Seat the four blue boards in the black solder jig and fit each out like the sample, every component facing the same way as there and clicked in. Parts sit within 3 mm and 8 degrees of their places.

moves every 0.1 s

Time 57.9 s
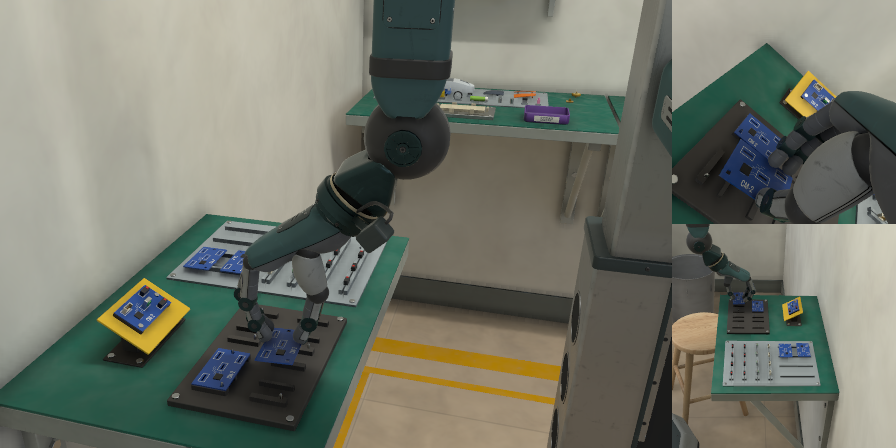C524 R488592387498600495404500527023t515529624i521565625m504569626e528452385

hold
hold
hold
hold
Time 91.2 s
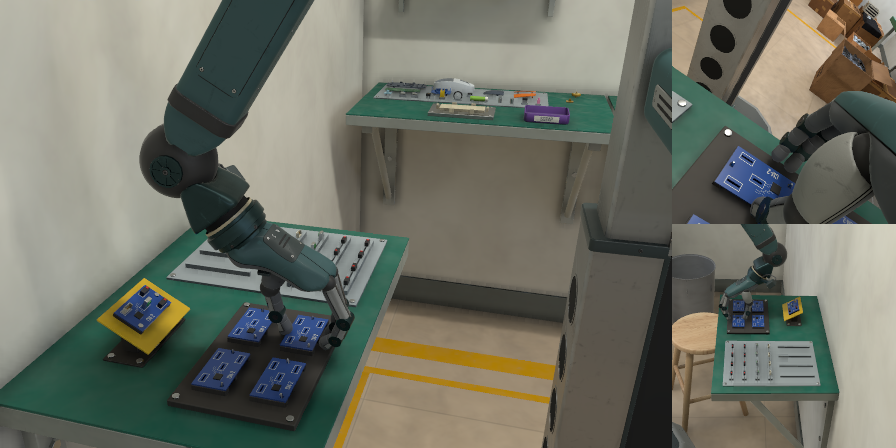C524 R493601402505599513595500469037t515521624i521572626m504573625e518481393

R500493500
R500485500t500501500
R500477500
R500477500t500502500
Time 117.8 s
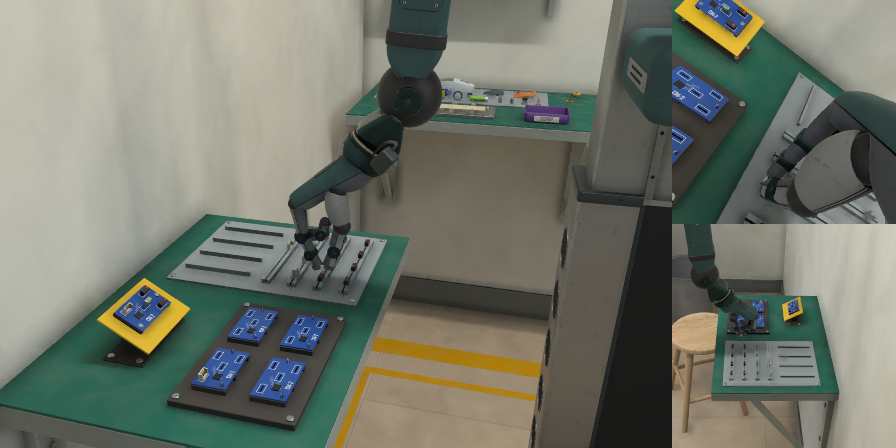C524 R496595429504599486406509532000t515538624i517553625m506544571e538454428

B558500501
B563500501
B564500501
B563500501
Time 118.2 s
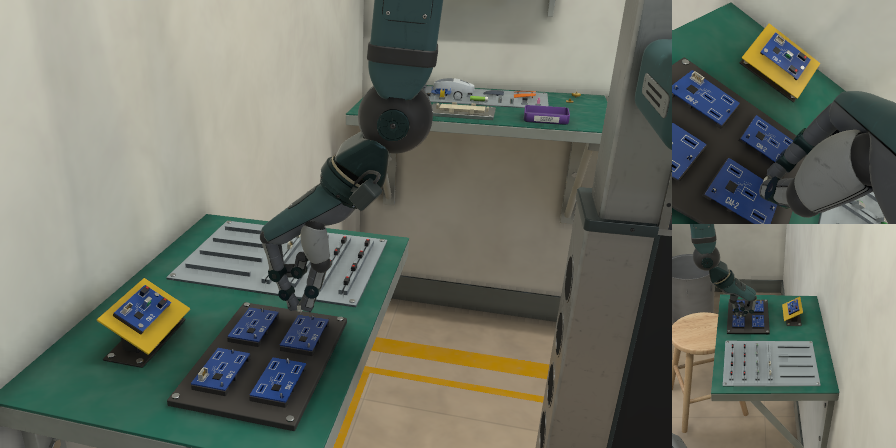C524 R491595408504599486406509532000t515538624i517553625m506544571e532454404

B558500500
B551500500
B540500500
B528500501
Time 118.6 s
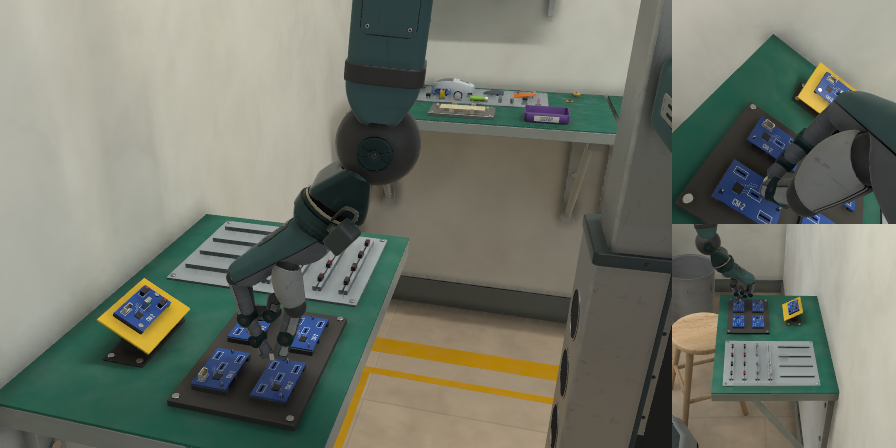C524 R485595385504599486406509532000t515538624i517553625m506544571e527454383

B514500501
hold
hold
hold
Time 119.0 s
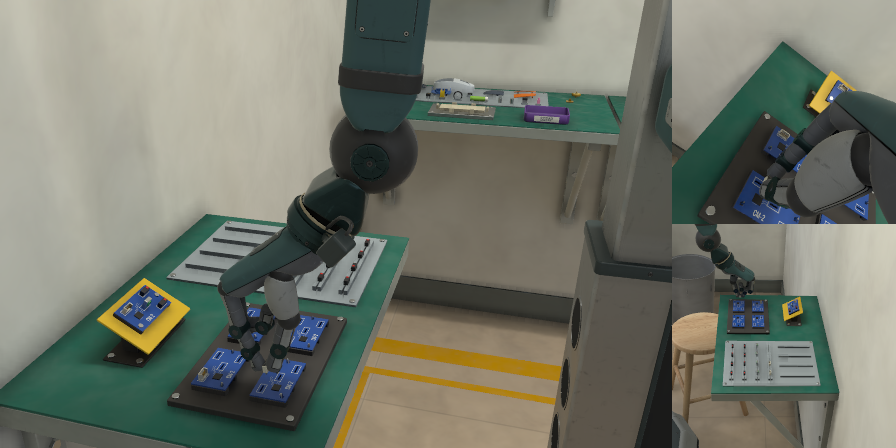C524 R484595380504599486406509532000t515538624i517553625m506544571e526454379

hold
Rt501502499m500500499
hold
hold
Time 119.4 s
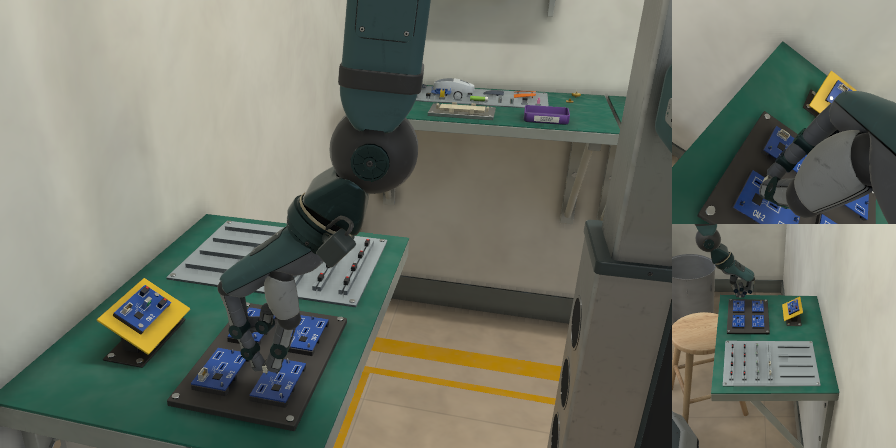C524 R484595380504599486406509532000t515538624i517553625m506544570e526454379

hold
R497505500
R494510500500499500500
R495511500
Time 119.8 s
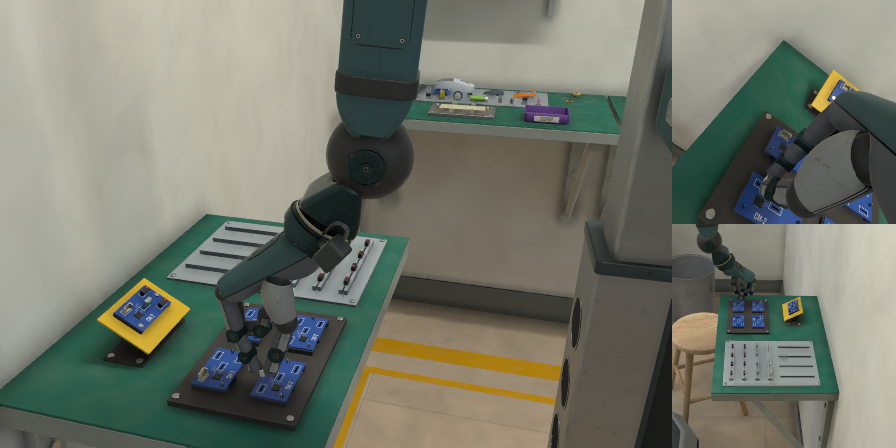C524 R483596380504599486406509532000t516538624i517553625m506544570e525456379

R497508500
R500505500500500500500
hold
hold
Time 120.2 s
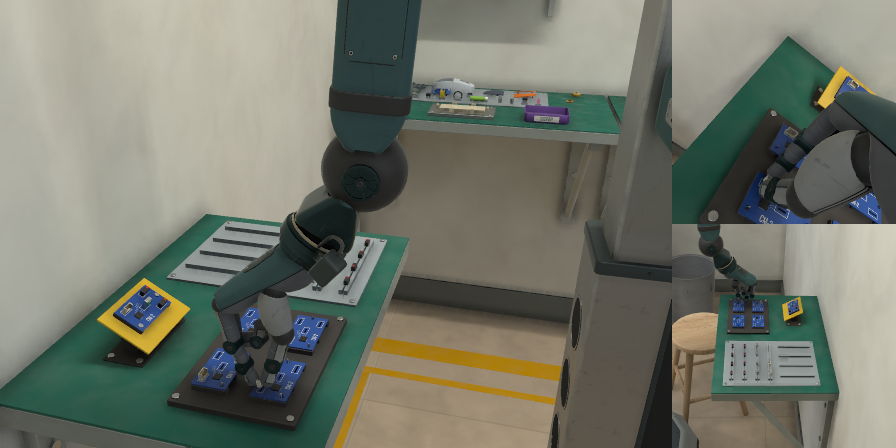C524 R482599380505599486405509531000t516538624i517553625m506544570e523458379

hold
R500501501
hold
R500502500
R500502500
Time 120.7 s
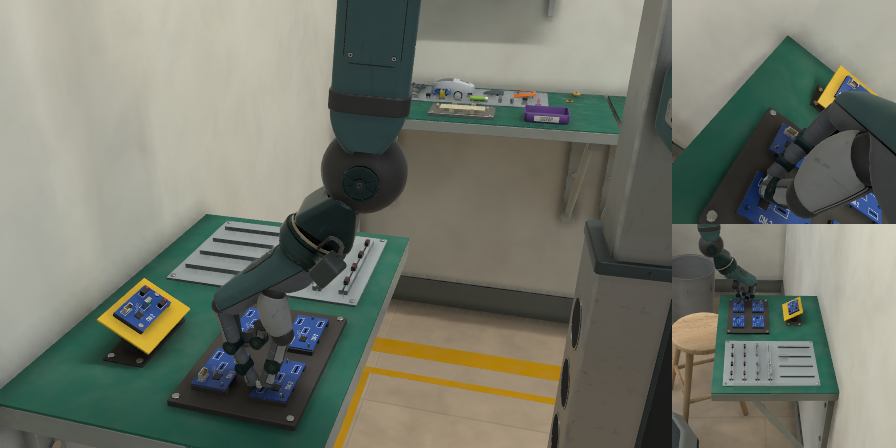C524 R482600380504599486405509531000t516538624i517553625m506544570e523459379

hold
R500501500
hold
hold
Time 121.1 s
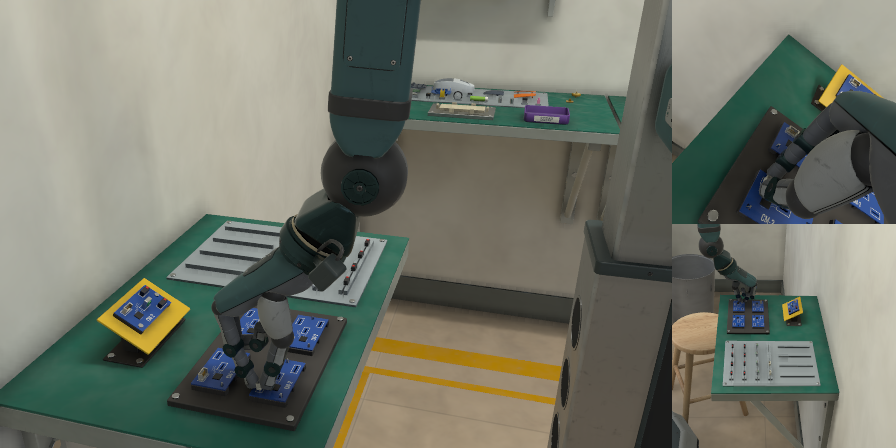C524 R482600380504599486405509531000t516538624i517553625m506544570e523459379

hold
Rt500501500i500499500
Rt500499500i500499500
Rt500498500i500502500
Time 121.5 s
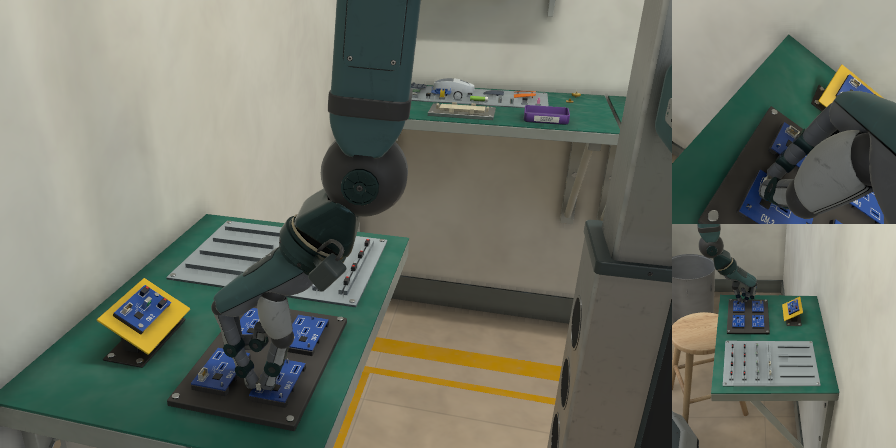C524 R482600380504599486405509531000t515537624i516554626m506544570e523459379

Rt500496500i500504500
Rt500492500i499510500m500500501
Rm500500502
Rt500497500m500500502
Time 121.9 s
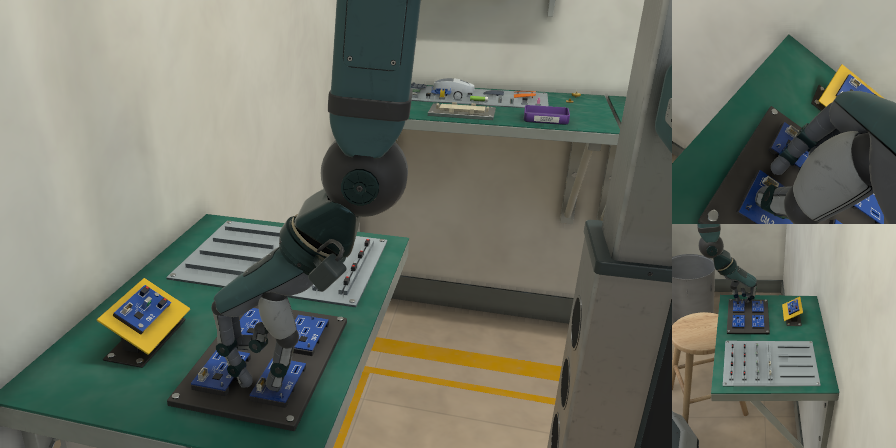C524 R482600380504599486405509531007t515530624i516561626m506544571e523459379

Rm500500502
Rm500500502
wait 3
R501499500
R503498500
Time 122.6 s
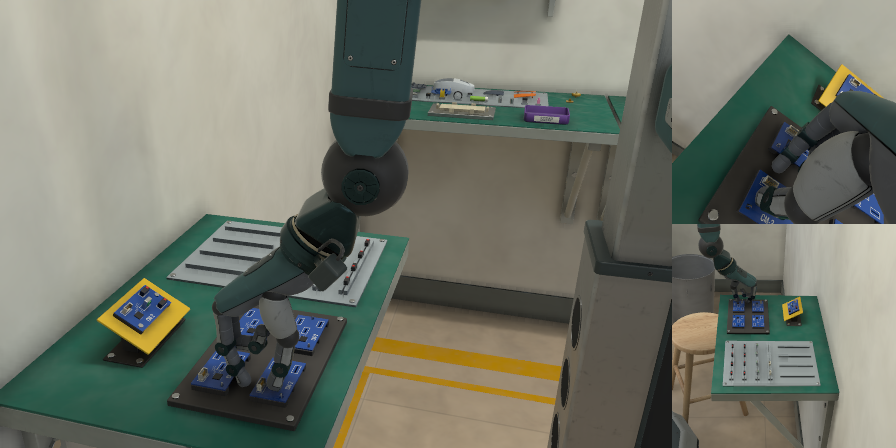C524 R482600380505599486405509531009t515530624i516563626m506544574e523459379

R503497499
R501495499
R501494499501499502500
R503494500502498507500
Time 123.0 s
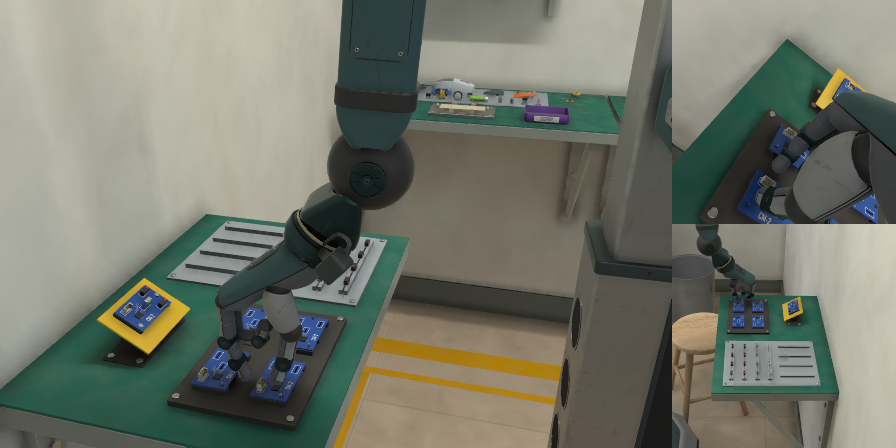C524 R483598380503599487405507531009t515530624i516563626m506544574e524457379

R507496498502498508500
R511499497
R511500497
hold
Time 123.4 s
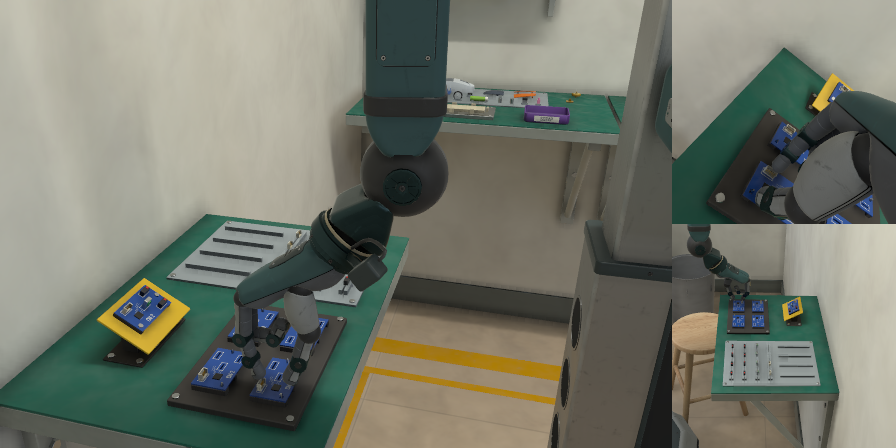C524 R487597379497599489404500529009t515530624i516563626m506544574e524458379

hold
hold
R500503499
R500506499
R500507499
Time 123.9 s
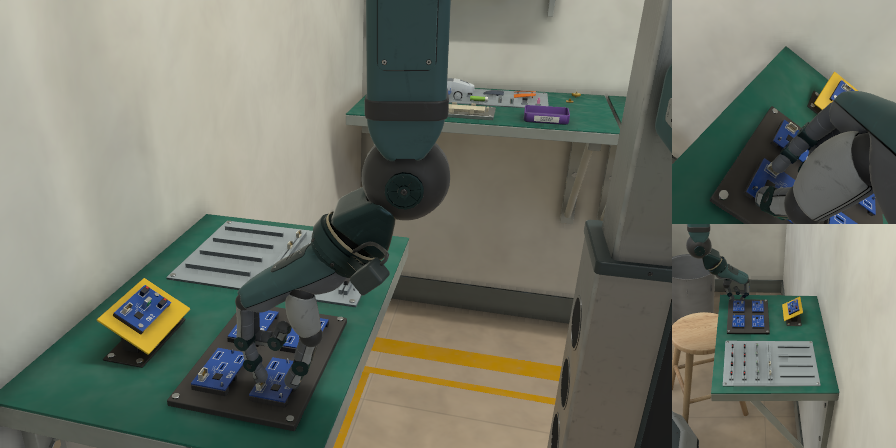C524 R487598378497599489404500529008t515530624i516563626m506544574e523459379

R500506500
R500508500i499502500
R501510500t500499500
Ri499504501
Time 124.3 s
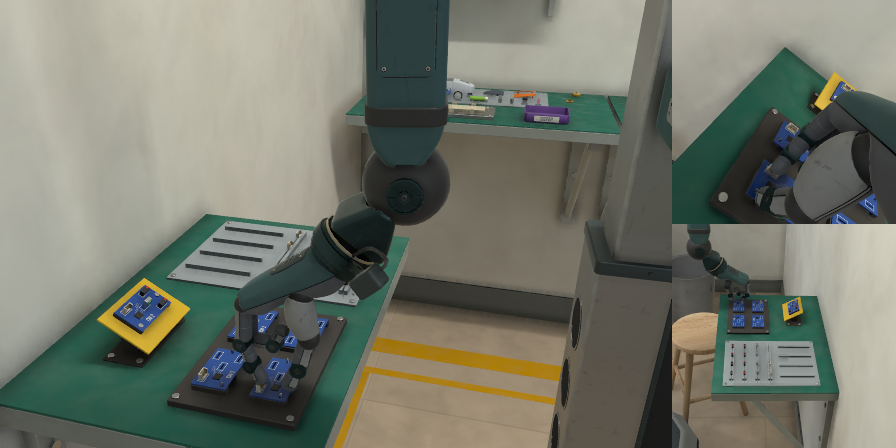C524 R486599379495599489404499529007t515530624i516560624m506544574e522460379

R502509498i499505502
Ri499506502
Ri499507502
Ri499508502
hold
R501508498i499509502
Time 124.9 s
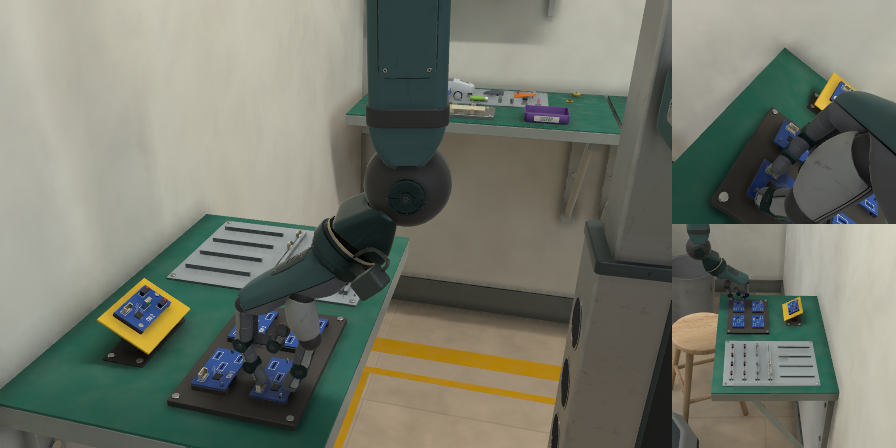C524 R486599379495599489404498529008t515529624i516561624m506544574e522460379

R501503499i498509502
R501498500i498509503
R499493500
R499488500i499508502
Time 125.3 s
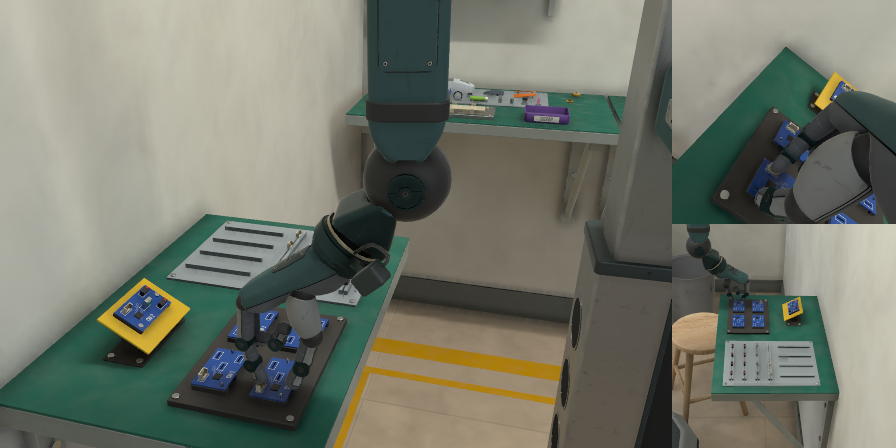C524 R487598378496599489404500529010t515529624i515564626m506544574e523458379

R499485500i500502500
R499485502i501496498
R495491510501500500500i501494498
R490498521503501499500
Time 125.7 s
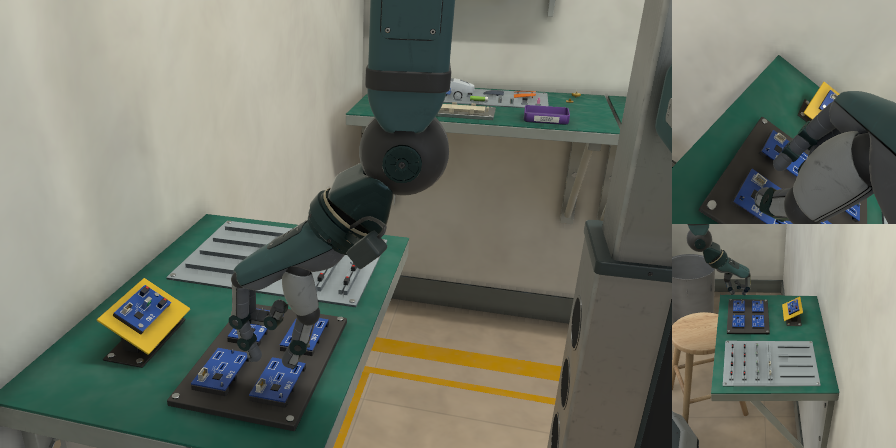C524 R486592380497599489404500529010t515529624i515565626m506544574e526453379

R484503533504502499500
R480504542505502499500
R478504546505502498500
R479504545505501498500
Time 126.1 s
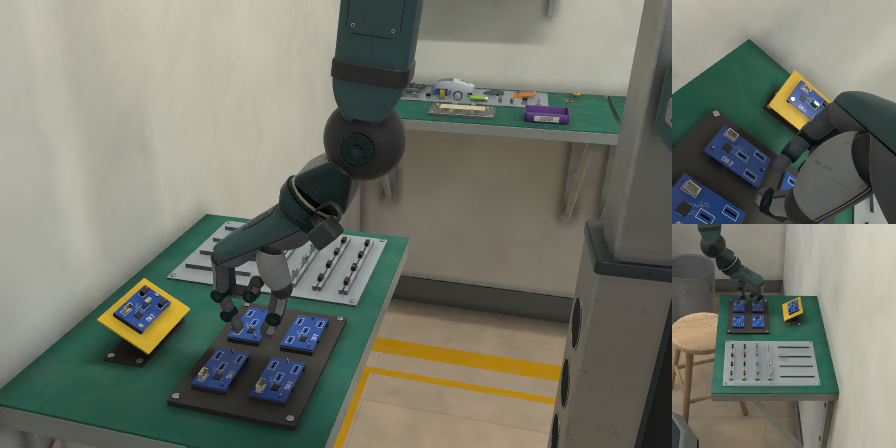C524 R478594396499600495405500532010t515529624i515564625m506544574e527455387

R482503538505500499500
R487502530504500499500
R494501517
R498501507
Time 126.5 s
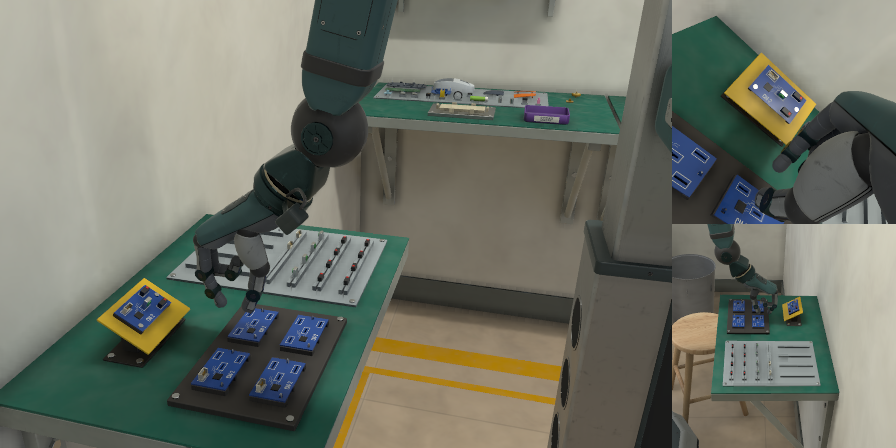C524 R472595408501600500405500532010t515529624i515564625m506544574e527458393

hold
hold
B499500500
B493500500
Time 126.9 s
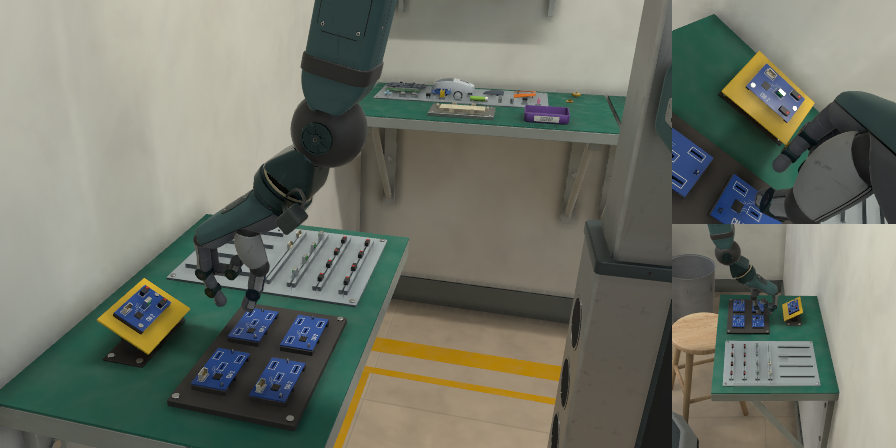C524 R472595409501600501405500532010t515529624i515564625m506544574e527459393

B481500500
B467500500
B455500500
B445500501
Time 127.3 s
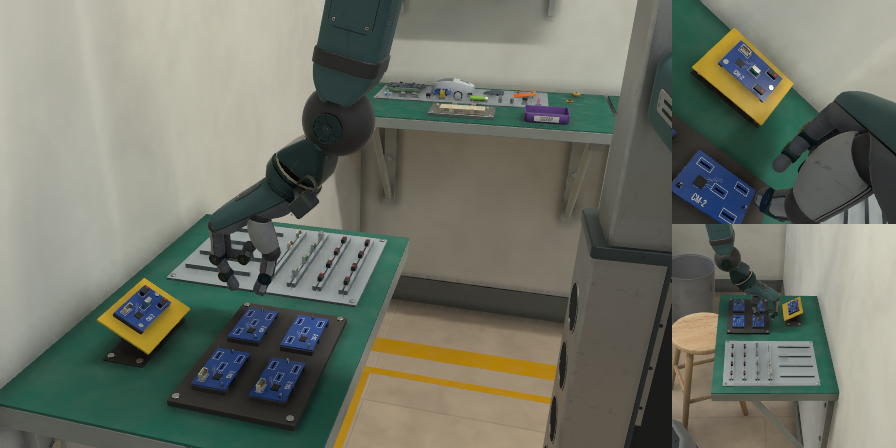C524 R475595420500600501405500532010t515529624i515564625m506544574e530459405

B439500501
B436500501
B436500500
B440500500
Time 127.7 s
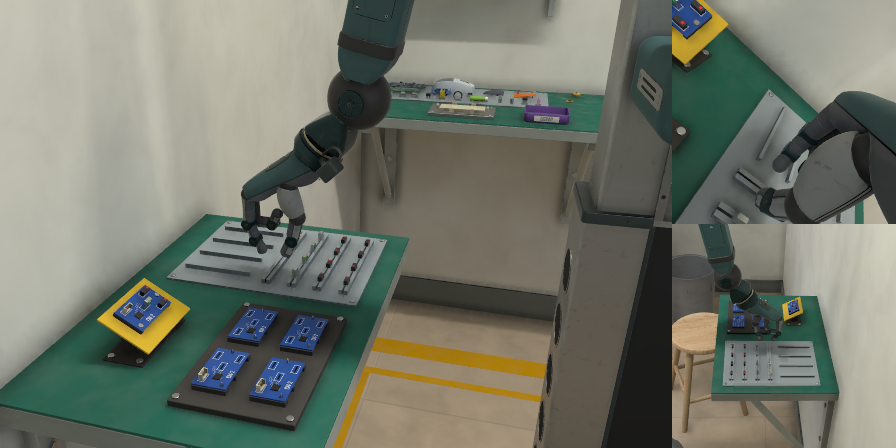C524 R481595446500600501405500532010t515529624i515564625m506544574e536459430

B446500500
B456500500
B468500500
B482500500
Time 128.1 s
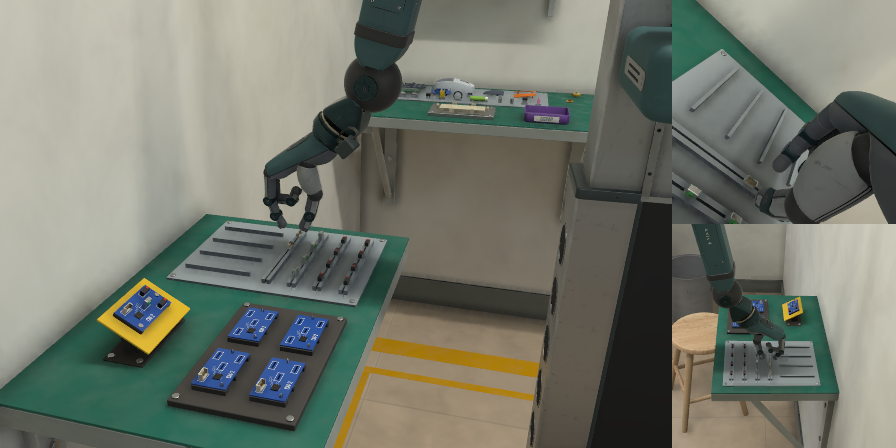C524 R486595464500600500405500532010t515529624i515564625m506544574e541459449

hold
hold
hold
hold
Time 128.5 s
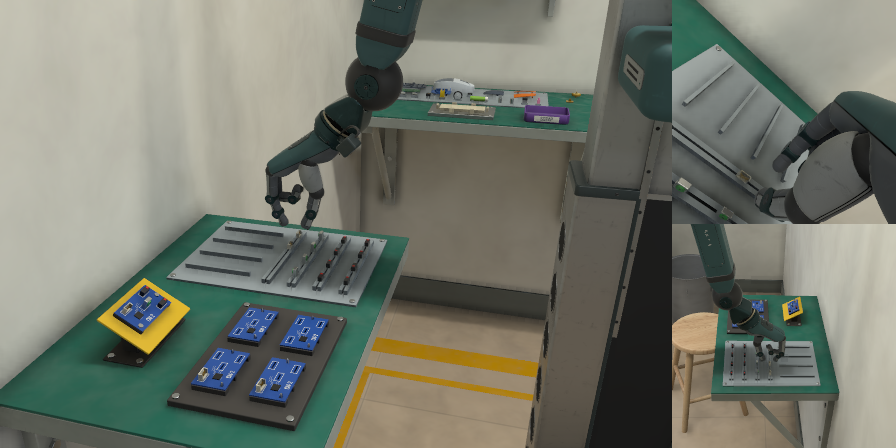C524 R486595465500600501405500532010t515529624i515564625m506544574e541459450

hold
hold
hold
R496507493499500501500t500503500i500497500
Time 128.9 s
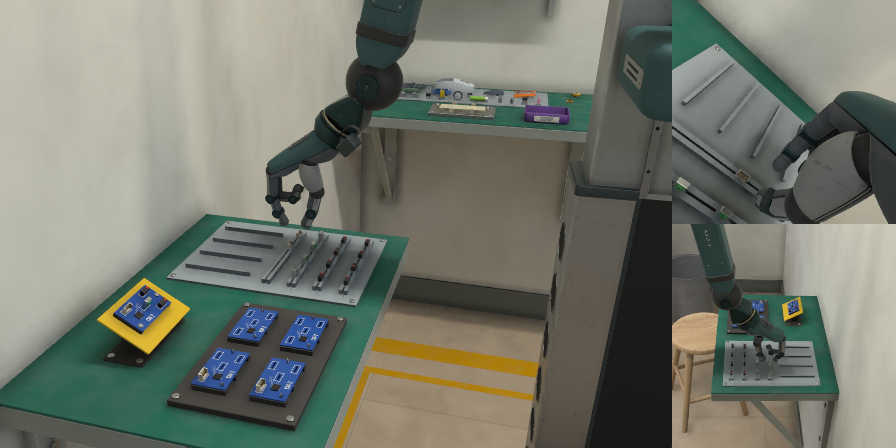C524 R486595466500600501405500532010t515529624i515564625m506544574e541459450

R493514487497501501500
R494515489t500501500i500499500
R498511495t500507498i501492498m500500499
R500508499t500501500i500499500m500500501
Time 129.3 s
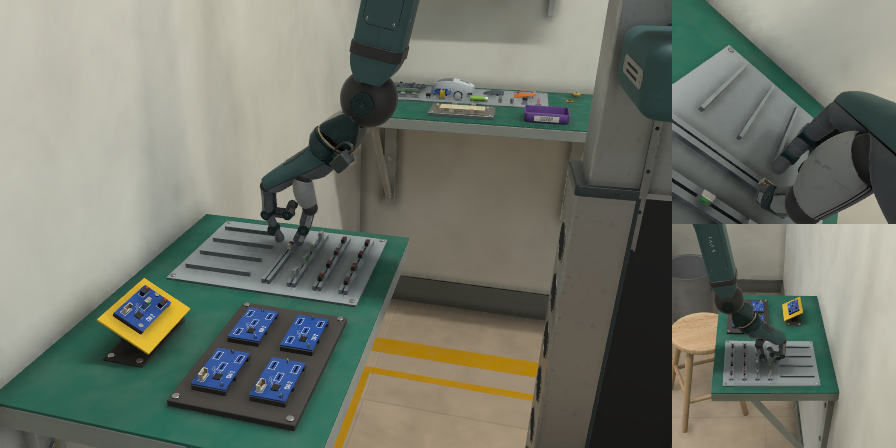C524 R484600462500600498406500533005t516533624i516560625m506544574e538463449

R500505500t500507498i501493498m500500499
R500503500t501514496i502486495m500500497
Rt500501500i500498500m500499500
Rt500494502i499508502m500500502
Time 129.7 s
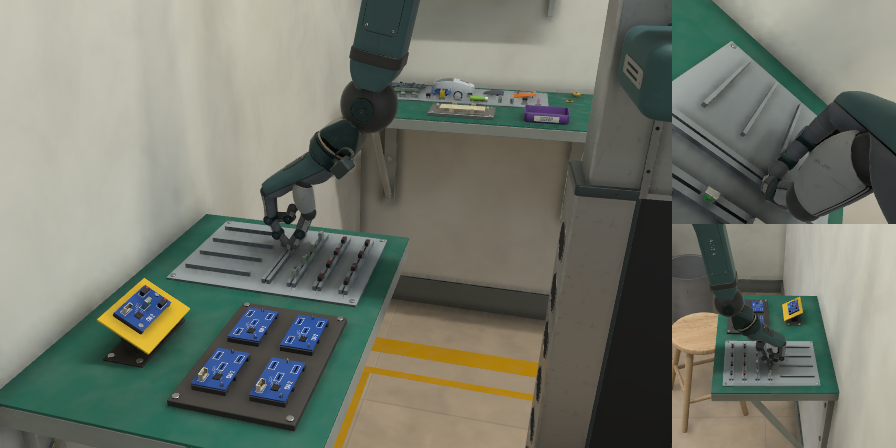C524 R484602462500600498406500533000t516539622i517553623m506544572e538465449

Rt499492503i498510503m500500502
Ri499507502
Rt500498500i500502500
R500500500t500501500i500499500
hold
Rt500501500
hold
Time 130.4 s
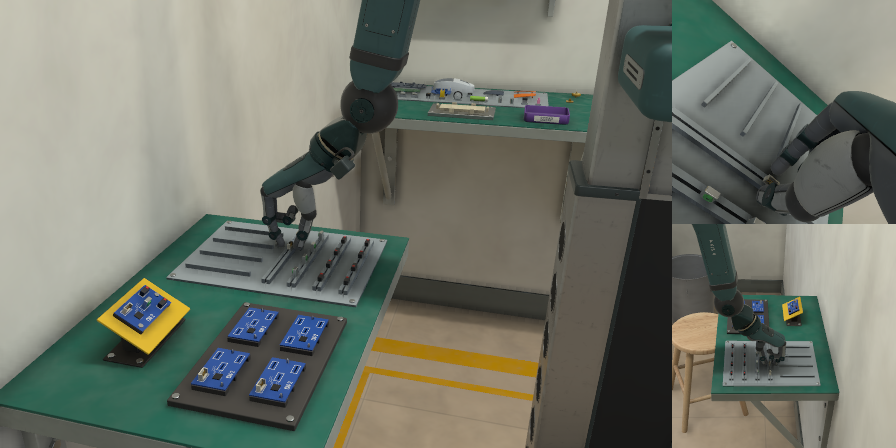C524 R484602462500600498406500533005t515533625i515561626m506544574e537465449

hold
Rt500506500i501493500
hold
Rt500506500i501492499
Rt500506500i501494499
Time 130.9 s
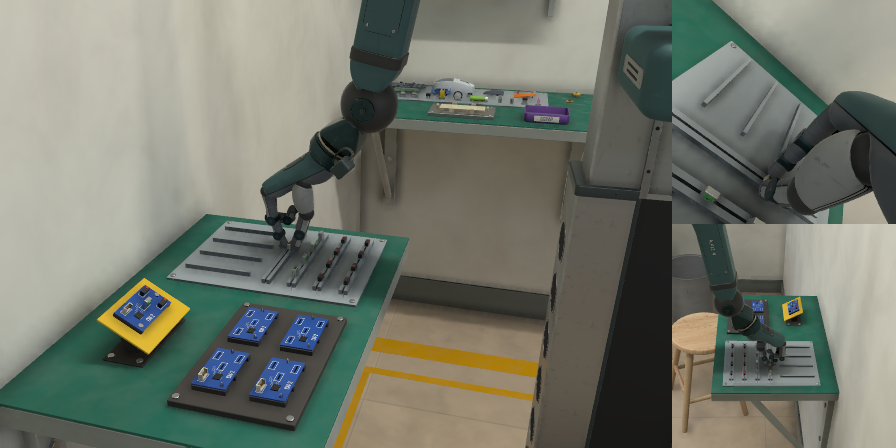C524 R484602462500600498406500533000t515537625i516556626m506544574e538465449

Rt500502499i500496499
Rt501503498i501496498m500500498
R500501500
Rt500503499i500497499m500500497
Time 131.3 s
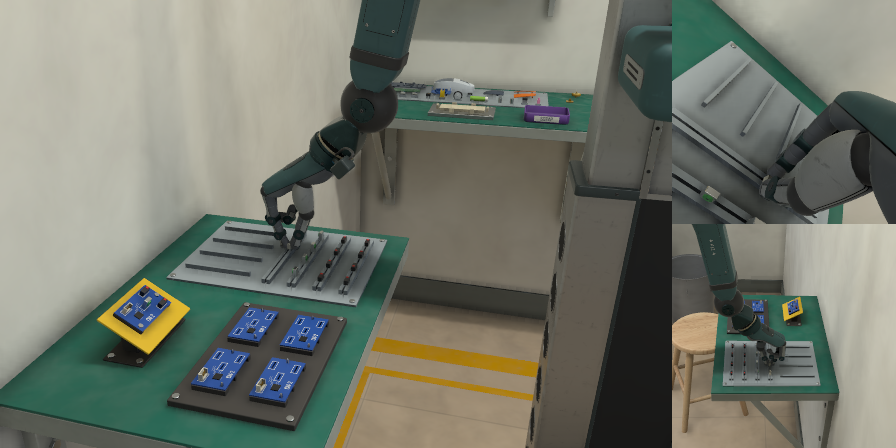C524 R484602462500600498406500533000t515538624i517553625m506544573e537465449

hold
hold
R500499500
R500498500
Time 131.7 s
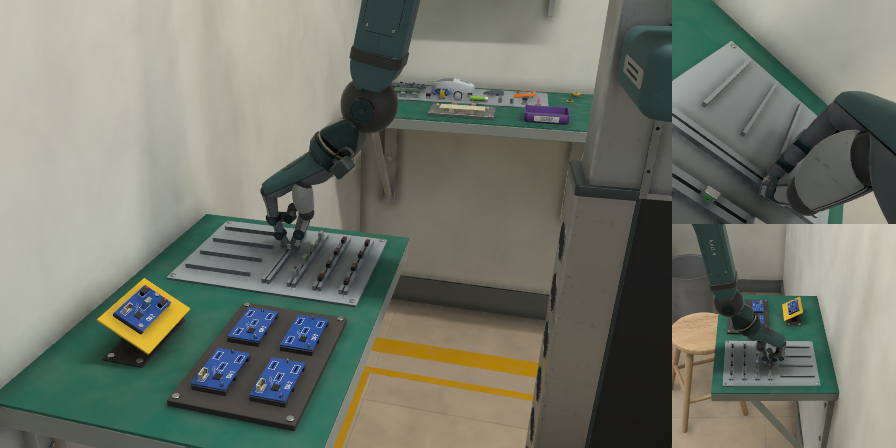C524 R484602462500600498406500533000t515538625i516553626m506544571e538465449

R500497500
R500495500
R500492500
R500489500
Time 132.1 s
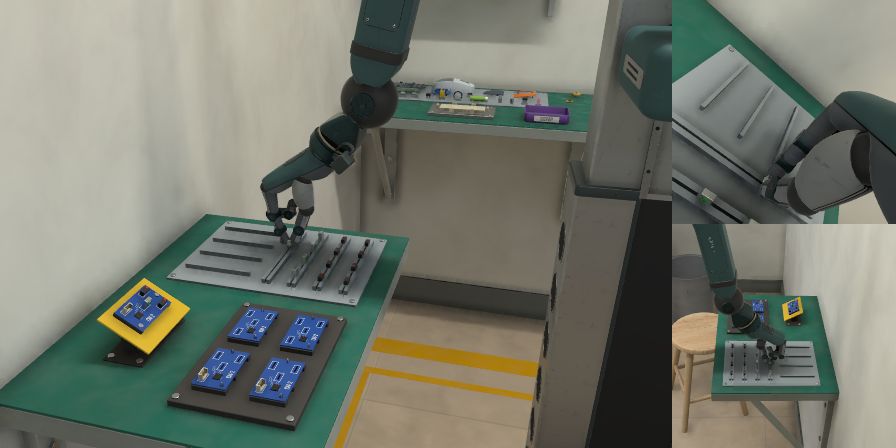C524 R484600462500600498406500533000t515538625i516553626m506544571e538463449

R500486500
R504487500500500498500
R510492501499500493500
R512497502498500492500
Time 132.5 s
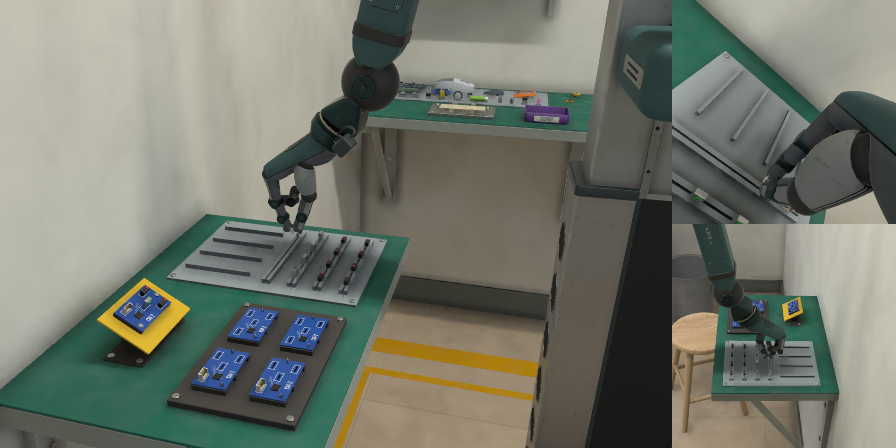C524 R487595462504600497406504533000t515538625i516553626m506544571e541458449

R507499501499500495500
hold
hold
hold
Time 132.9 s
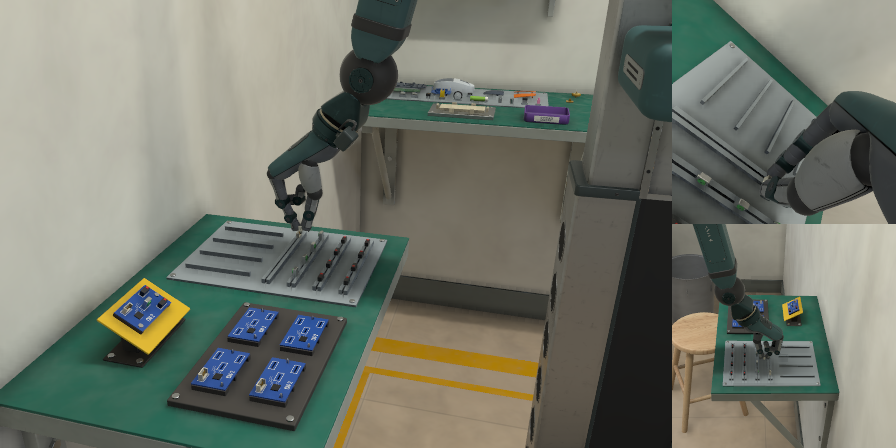C524 R488595462508600496406509532000t515538625i516553626m506544571e541457449

B503500500
B512500500
B525500499
B539500499
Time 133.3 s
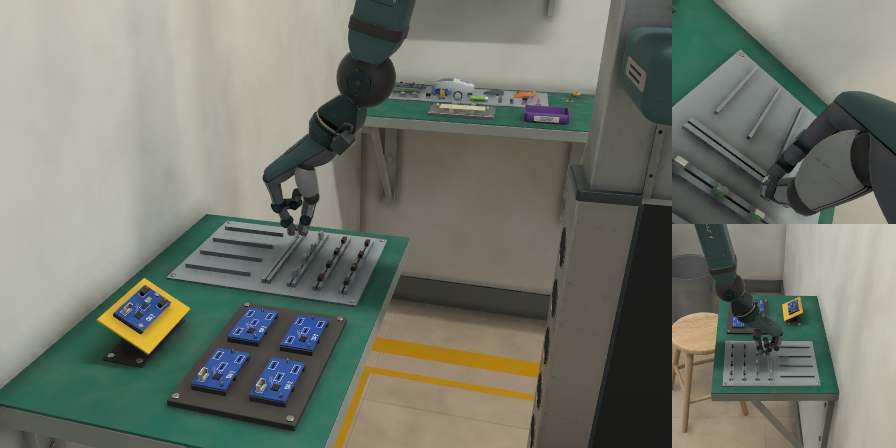C524 R487595456508600496406509532000t515538625i516553626m506544571e540457444

B550500499
B558500499
B562500499
B564500499
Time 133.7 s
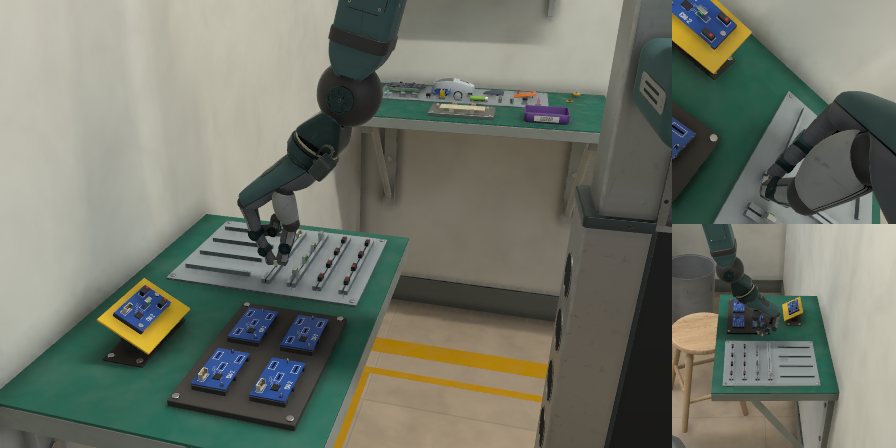C524 R482595436508600496406509533000t515538625i516553626m506544571e535457422

B561500499
B555500499
B546500499
B534500499
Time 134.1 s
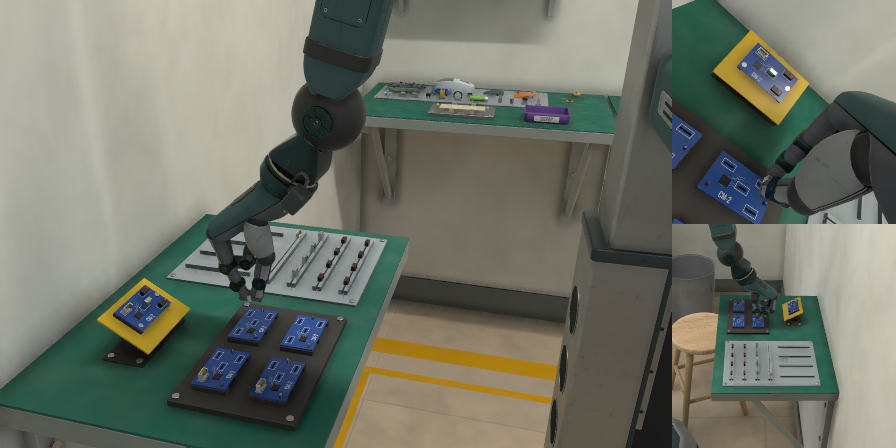C524 R475595411508600497406509533000t515538625i516553626m506544571e529457400

B520500499
hold
hold
hold
